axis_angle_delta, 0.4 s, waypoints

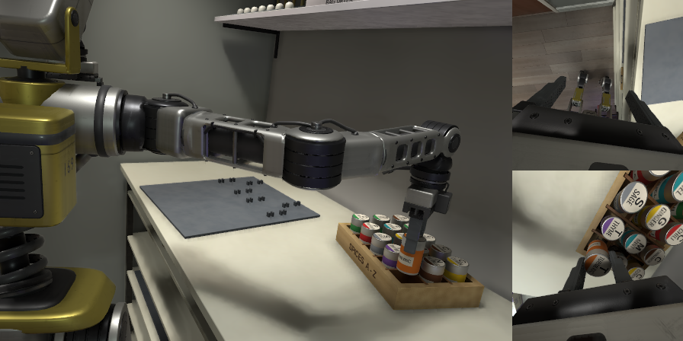R -31 -713 127, 0 0 -100, 74 -67 0, 42. L 402 37 272, 0 0 -100, 0 -100 0, 110. Base. Camera -685 -275 444, 95 -16 -27, -14 -99 10

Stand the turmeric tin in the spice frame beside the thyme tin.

right position: 0.0 0.0 -4.5; rotation: -0.73 -0.46 -0.50 0.1; gripper: 3.6
left position: 0.0 0.0 0.0
base: 0.0 0.0 0.0
